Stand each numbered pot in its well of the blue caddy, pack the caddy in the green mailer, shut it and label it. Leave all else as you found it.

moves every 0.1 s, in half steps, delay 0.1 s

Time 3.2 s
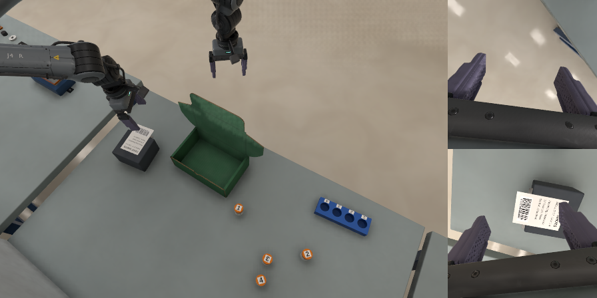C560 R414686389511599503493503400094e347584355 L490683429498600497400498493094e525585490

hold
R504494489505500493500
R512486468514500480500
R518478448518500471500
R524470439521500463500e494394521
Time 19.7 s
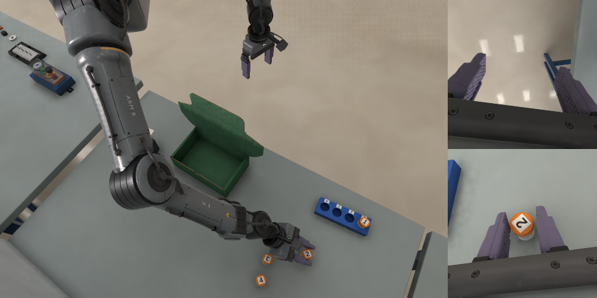C560 R548723282574562472465500406031e453618301 L516683433500600496423498436094e508585503

hold
R500484500
R500448500
R504422503
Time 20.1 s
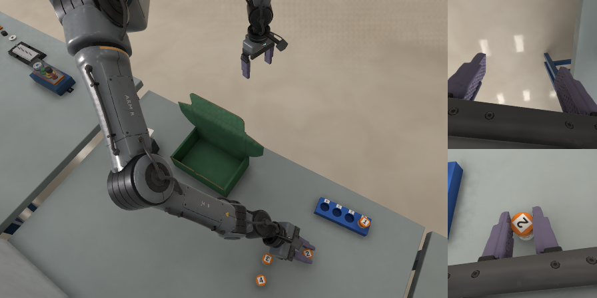C560 R548721282574562472465500406029e453617301 L516683433500600496423498436094e508585503

R513428517500498500500
R529454542
R544482567500496500500e523502506
R554500581500496500500
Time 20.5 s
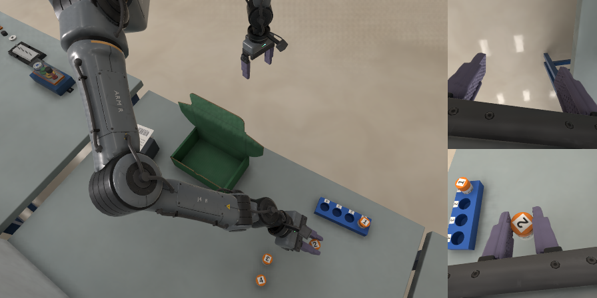C560 R552707288574562473466500406029e451607296 L515683433500600496423498436094e508585503

R559506584500496500500
R557508586500496500500
R557506586500496500500
R548506572
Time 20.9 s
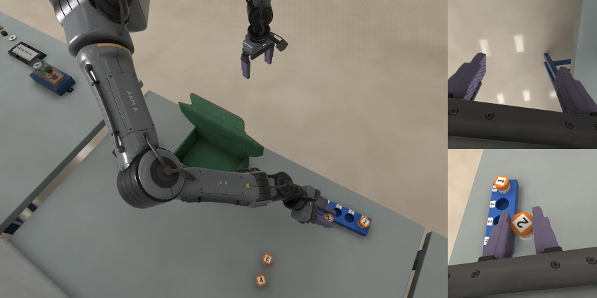C560 R565709307575562476469500405029e458613301 L516683433500600496423498436094e508585502

R524502537
R505500507
hold
R500500500
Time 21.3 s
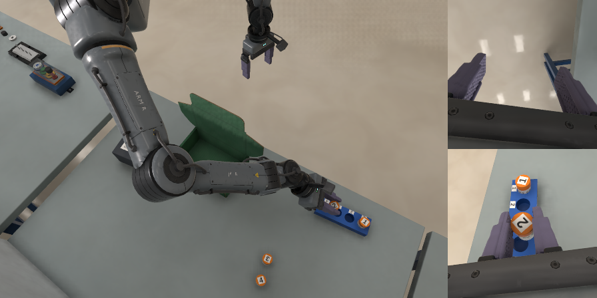C560 R570709314575562476470499405029e463617305 L515683433500600496423498436094e508585503

R511502498
R537510489
R560514483
R566516482
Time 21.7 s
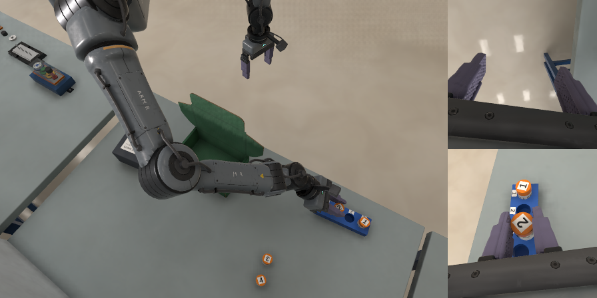C560 R575711313575562476470500405029e465619307 L515683433500600496423498436094e508585503

R556518484
R532522490
R513524494
R504524499
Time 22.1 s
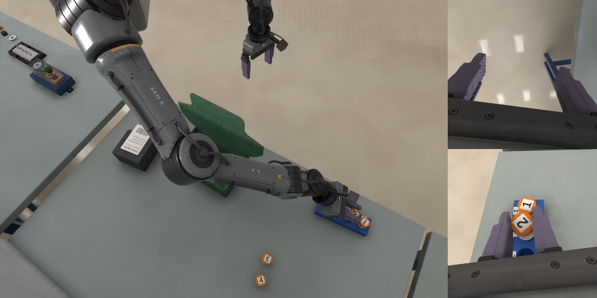C560 R586715310575562476470500405029e473624316 L516683433500600496423498436094e508585503

R500524500
R500528500
R500528500500500500497
R500516502
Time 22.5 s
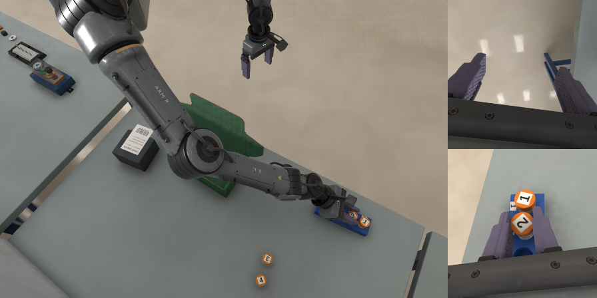C560 R586721310575562476470500405029e475628320 L516683433500600496423498436094e508585503

hold
hold
hold
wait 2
R500498498500500500527
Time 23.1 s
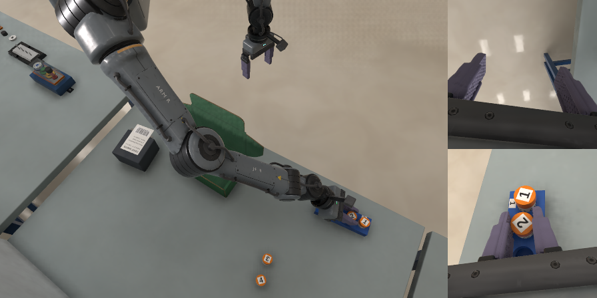C560 R586722310575562476470500405029e476629322 L516683433500600496423498436094e508585503

hold
R500500500
hold
hold
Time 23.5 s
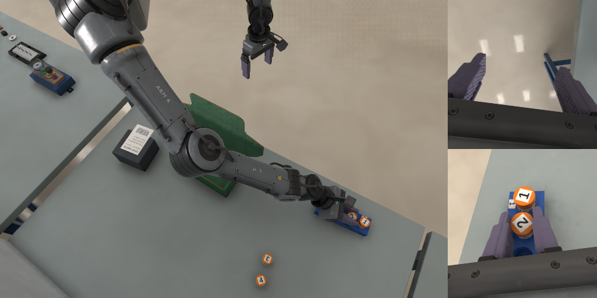C560 R586722310575562476470500405036e476629322 L516683433500600496423498436094e508585503

hold
R500498500
R493470503
R483436503
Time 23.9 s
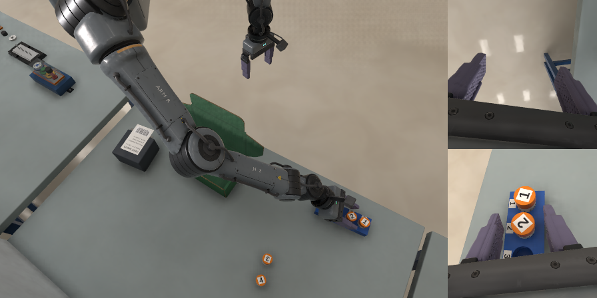C560 R586721310575562476470500405056e476629322 L516683433500600496423498436094e508585503

R461436489
R441458481500502500500
R422484473500504500500
R413498465500506500500
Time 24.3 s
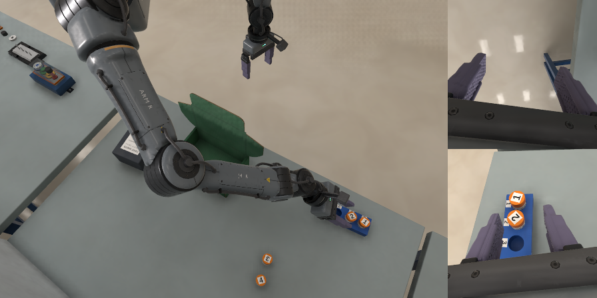C560 R576710308575562475469500405056e467620308 L516683433500600496423498436094e508585503

R408504460500506500500
R406504460500506500500
R408506460500506500500
R410504461500506498500
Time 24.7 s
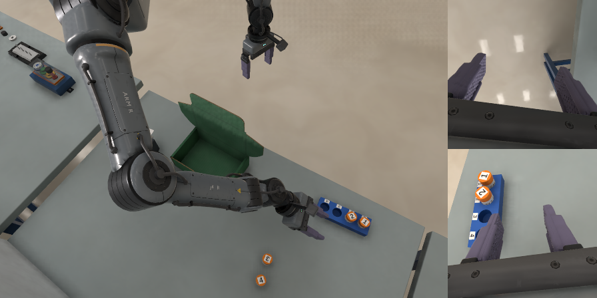C560 R555710299573562472464500407056e455612299 L516683433500600496423497436094e508585503

R407504462500506500500
R405504462500506500500
R408504460500506500500
R408506460500506500500
